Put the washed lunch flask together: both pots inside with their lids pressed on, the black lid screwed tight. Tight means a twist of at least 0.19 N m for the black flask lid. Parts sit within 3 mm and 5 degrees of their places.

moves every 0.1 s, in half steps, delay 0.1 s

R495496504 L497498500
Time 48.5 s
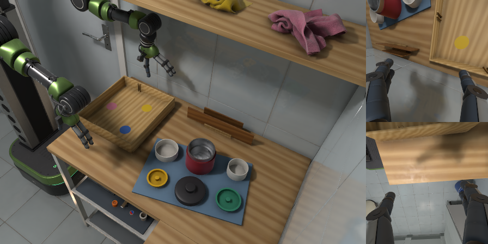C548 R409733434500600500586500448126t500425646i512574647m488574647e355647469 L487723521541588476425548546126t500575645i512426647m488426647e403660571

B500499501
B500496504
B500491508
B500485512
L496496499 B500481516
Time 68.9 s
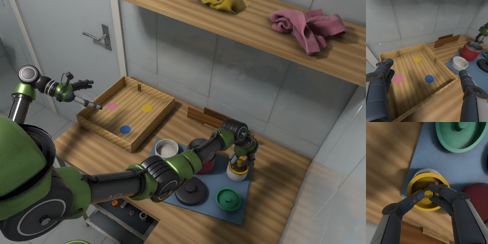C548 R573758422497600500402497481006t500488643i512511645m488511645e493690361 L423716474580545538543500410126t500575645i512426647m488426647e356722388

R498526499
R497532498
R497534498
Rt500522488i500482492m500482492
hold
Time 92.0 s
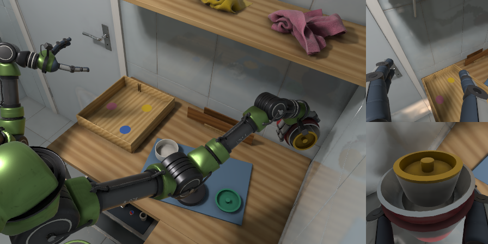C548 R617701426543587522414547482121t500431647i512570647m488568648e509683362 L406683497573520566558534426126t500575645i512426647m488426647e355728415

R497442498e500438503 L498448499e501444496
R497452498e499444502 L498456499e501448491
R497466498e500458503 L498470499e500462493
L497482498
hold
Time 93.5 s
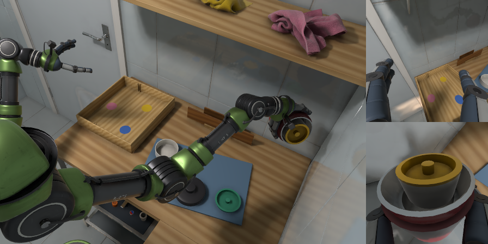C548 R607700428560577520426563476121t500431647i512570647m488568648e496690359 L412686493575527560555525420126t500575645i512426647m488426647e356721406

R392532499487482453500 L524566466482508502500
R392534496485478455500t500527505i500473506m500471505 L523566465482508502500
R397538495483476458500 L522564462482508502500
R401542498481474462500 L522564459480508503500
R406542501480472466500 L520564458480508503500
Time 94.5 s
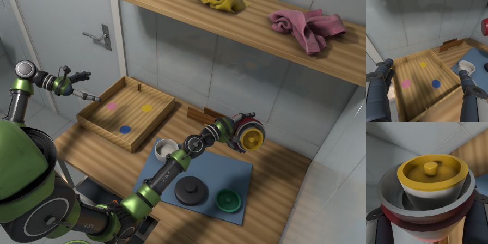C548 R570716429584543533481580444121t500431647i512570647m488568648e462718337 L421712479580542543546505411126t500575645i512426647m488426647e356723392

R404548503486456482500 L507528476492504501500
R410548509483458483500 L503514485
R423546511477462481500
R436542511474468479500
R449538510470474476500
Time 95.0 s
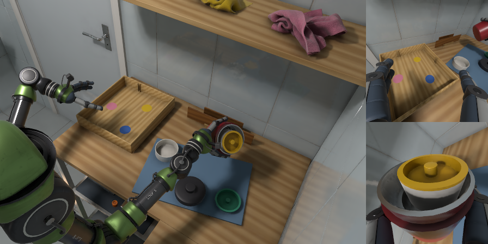C548 R550727431576537553511573432121t500431647i512570647m488568648e451722325 L423718474581545539543500410126t500575645i512426647m488426647e356724388

R457534506469478475500
R462532505465480473500
R463532503467480471500
R466532503465482470500
R469534502465482473500
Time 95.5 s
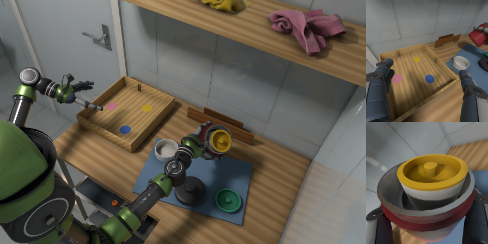C548 R543733432575535556532555423121t500431647i512569647m488568648e449723323 L423718474581545539543500410126t500575645i512426647m488426647e356724388

R470534501465482473500
R471536499464482474500
R472538497464484474500
R475538497464484474500
R479536495466486478500
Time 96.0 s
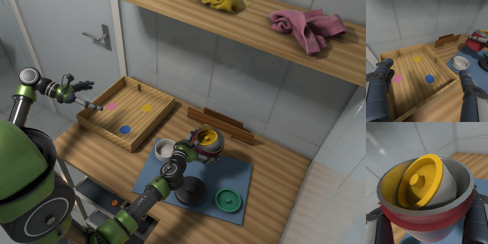C548 R537741433575534557550528418121t500431647i512569648m488567648e447723321 L423718474581545539543500410126t500575645i512426647m488426647e356724388

R480534493470486481500
R485528494474488484500
R487522493479492488500
R492514494487494491500
hold
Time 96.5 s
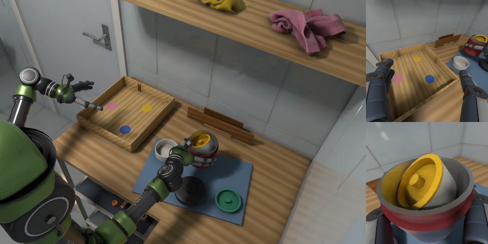C548 R534748432575535557559504419121t500430647i512569648m488567649e447723321 L423718474581545539543500410126t500575645i512426647m488426647e356724388

hold
hold
hold
R500506497500508500500
R501518498500518500500
R501528498500526500500
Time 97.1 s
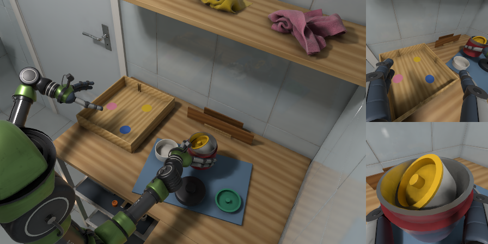C548 R534749432575535556560500420121t500430647i512569648m488567649e446723320 L423718474581545539543500410126t500575645i512426647m488426647e356724388

R501532498500528500500
R502532497500528500500
R502530497501526498500
R500524497501518498500
R500518497
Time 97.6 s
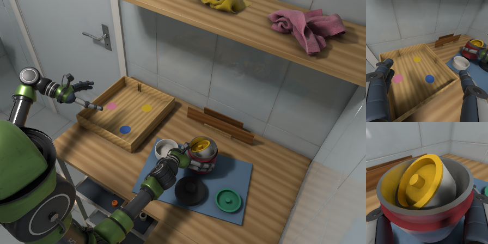C548 R535756431584535542544500410121t500430647i512569648m488567649e447723322 L423718474581545539543500410126t500575645i512426647m488426647e356724388

R498512499
R498510499
R498506499
hold
hold
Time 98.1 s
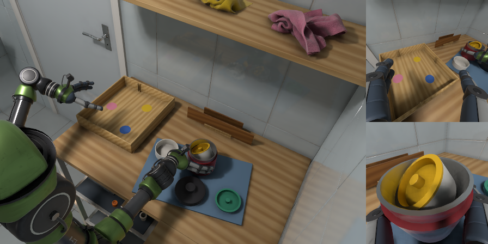C548 R535759431586535538540500409121t500430647i512569648m488567649e447723323 L423718474581545539543500410126t500575645i512426647m488426647e356724388

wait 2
R500500497t500514504i500488504m500486504
Rt500501500i500500501m500500501
Rt500499500i500501500m500501500
R500500497500498500500t500500501m500501500
Rt500501501
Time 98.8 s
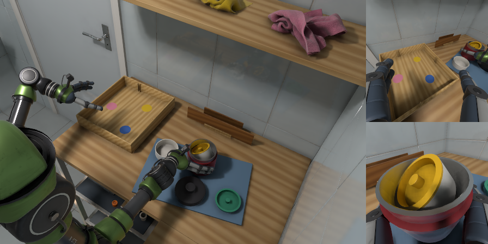C548 R535759431586535538541500409126t500426645i512572647m488569648e447723323 L423718474581545539543500410126t500575645i512426647m488426647e356724388

R497500498i500498501
R489496492500496500500
R479492488500492500500t500503502m500498501
R471486482500490500500t500504502i500497502
R468480480501490498500
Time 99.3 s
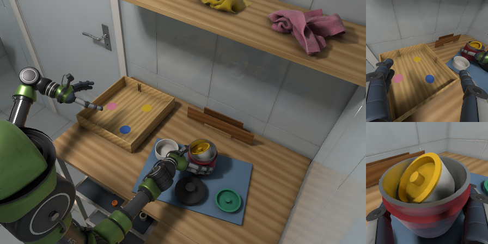C548 R533759430584535541543500410126t500427646i512571648m488569649e446723322 L423718474581545539543500410126t500575645i512426647m488426647e356724389

R464474474500488497500i500499500
R459466471503484495500t500501500
R456454466505478493500t500497499i500502499m500503499
R456440461507476490500i500504498m500504498
R464424464507478490500t500496499m500505498
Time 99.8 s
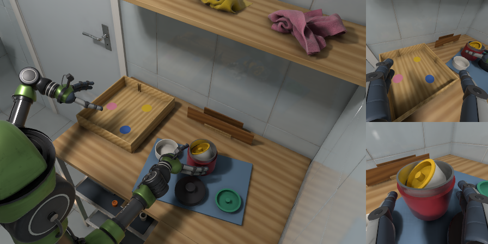C548 R526753425580533550552500415125t500428647i512570648m488569649e441724314 L423718474581545539543500410126t500575645i512426647m488426647e356724389

R472414470507480490500t500498499i500503499
R484420478507484490500
R489436485
R495458489503494495500
hold
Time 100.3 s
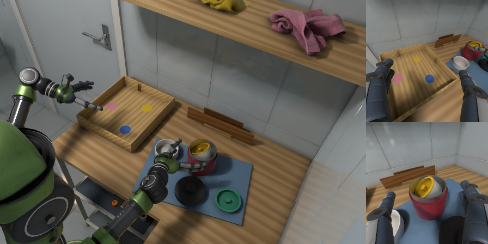C548 R521739421576526560562500421126t500426646i512574647m488573647e435723307 L423718474581545539543500410126t500575645i512426647m488426647e356724389

R498490496501498498500
hold
hold
hold
R499492502506504502500t500504500i500496500m500497500
R501484506515510503500t500511500i500488500m500489500
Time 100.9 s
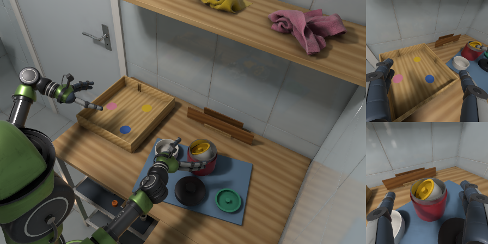C548 R521737420575525561563500422126t500426646i512574647m488573647e434723306 L423718474581545539543500410126t500575645i512426647m488426647e356724389

R501476508523516506500t500511500
R501472508529522508500t500510499i500489499m500490499
R503474507532526510500t500510499i500489499m500491499
R501478506532528513500t500511500i500489500m500490500
R502484501531530515500t500512500i500488500m500489500
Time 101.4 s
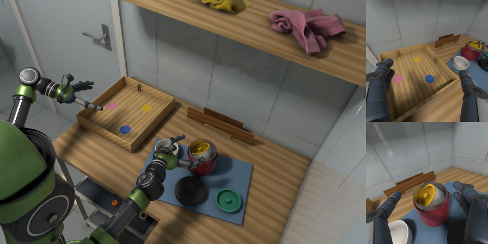C548 R522733422580520556554514417101t500440646i512558646m488559647e435723306 L423718474581545539543500410126t500575645i512426647m488426647e356724389

R500488500528530515500t500512500i500487500m500489500
R499490504527530514500t500511500i500488500m500489500
R498488513525530513500t500512500i500488500m500489500
R499482522524532515500t500512500i500488500m500488500
R505478528524536517500t500512500i500488500m500488500
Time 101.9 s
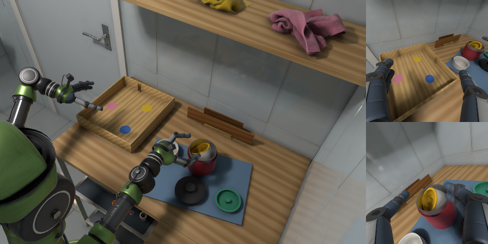C548 R522730423589519541532537413064t500459646i512539647m488541647e438724309 L423718474581545539543500410126t500575645i512426647m488426647e356724389

R510484524522538521500t500512500i500488500m500488500
R517490517520540524500t500512500i500488500m500488500
R519494511517540527500t500512500i500489500m500487500
R520496510518540530500t500504499i500498500m500497499
R516498512516538533500t500513496i500490497m500490497
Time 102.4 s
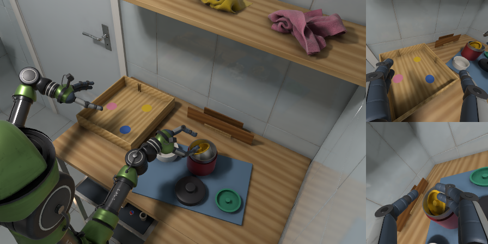C548 R525728427593527523506551414032t500476646i512523647m488525647e442724318 L423718474581545539543500410126t500575645i512426647m488426647e356724389

R513502517513536537500t500503499i500498499m500498499
R508504520510532541500t500512496i500491497m500490497
R503506524506530543500t500497502i500501501m500500501
R496506529503526544500t500504499i500497500m500497500
R494508533499526546500t500511496i500491498m500491498
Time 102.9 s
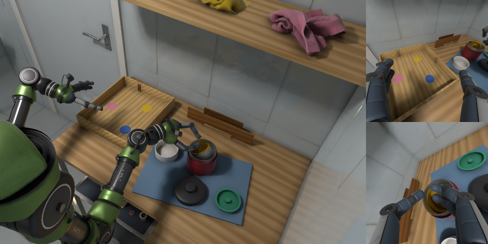C548 R527729430587549504473555421013t500486643i512515644m488516645e447722332 L423718474581545539543500410126t500575645i512426647m488426647e356724388

R496512534496524546500t500496501i500502501m500501501
R498516530491522547500t500492503
R501520526486520547500
R505524521482520546500
R511524515480518545500
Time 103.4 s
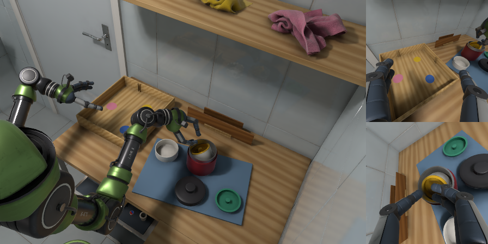C548 R526732436568573488445539426019t500482645i512517646m488517646e452716349 L423718474581545539543500410126t500575645i512426647m488426647e356724388

R515522510479518544500
R518518503476516544500
R518514498476514544500
R519506494479512539500
R517502493483510530500
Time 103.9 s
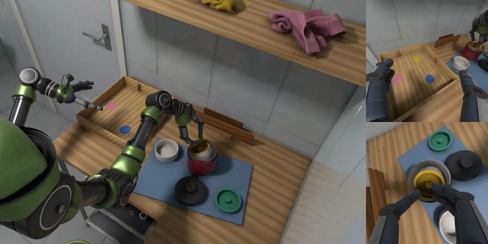C548 R528738438541586469429509430021t500480646i512518646m488518646e461707364 L423718474581545539543500410126t500575645i512426647m488426647e356724388

hold
R505498496496504509500
hold
hold
R500498497
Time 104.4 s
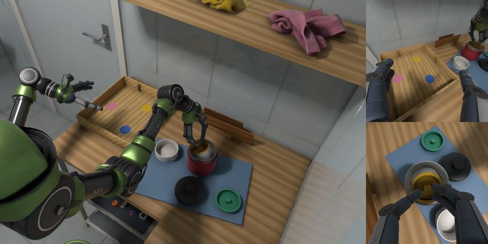C548 R530738437528588461426494433021t500480646i512518646m488518646e466701369 L423718474581545539543500410126t500575645i512426647m488426647e356724388

hold
hold
hold
R501498496
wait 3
R502510494499498502500
R504520491497496500500
R507530487496494502500
